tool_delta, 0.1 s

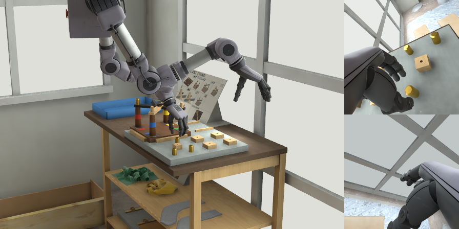R 300 481 1973, 0 100 0, 99 0 15, 96, tips 15 -12 123, 26 105 124, 5 106 125, -16 106 122, -40 102 103. L 21 783 2499, 0 100 0, -75 0 66, 43, tips 15 -18 124, 23 -76 125, 5 -75 125, -11 -40 66, -27 -38 59. Base. Camera 1716, 0 27 96, 100 0 0

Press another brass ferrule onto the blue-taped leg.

R500500500 L500500500500500500501t500500500i500500500r500500500l500500500 B500500500
